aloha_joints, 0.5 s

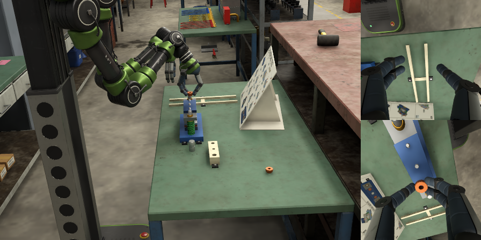R joints -54 21 96 -37 -101 -121, 429 162 167, -4 0 -100, -95 30 3, 16, tips 0 -18 145, 12 15 146, -12 14 146. L joints 35 -8 128 -27 -89 -142, 339 462 140, 0 0 -100, 18 98 0, 65, tips 0 42 145, 12 -40 146, -12 -40 146. Torso joints 714. Base. Camera 440 -1569 822, -3 91 -41, 100 1 -6
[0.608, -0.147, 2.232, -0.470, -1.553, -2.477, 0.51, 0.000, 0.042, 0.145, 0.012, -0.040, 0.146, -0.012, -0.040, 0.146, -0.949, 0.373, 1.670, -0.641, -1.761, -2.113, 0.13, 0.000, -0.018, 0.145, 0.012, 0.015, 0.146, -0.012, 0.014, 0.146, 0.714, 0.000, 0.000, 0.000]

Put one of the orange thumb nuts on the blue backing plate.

[0.608, -0.147, 2.232, -0.469, -1.554, -2.477, 0.52, 0.000, 0.042, 0.145, 0.012, -0.041, 0.146, -0.012, -0.041, 0.146, -0.969, 0.367, 1.631, -0.623, -1.717, -2.094, 0.01, 0.000, -0.008, 0.141, 0.012, 0.006, 0.142, -0.012, 0.006, 0.143, 0.714, 0.000, 0.000, 0.000]
